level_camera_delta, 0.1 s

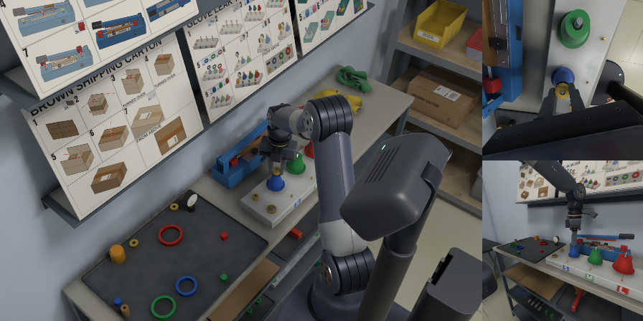R 119 1152 1103, 0 100 0, 97 0 -24, 25. Base. Camera 2114, 0 71 70, 100 0 0

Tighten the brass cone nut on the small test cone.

R501500500500555500491 B500500500
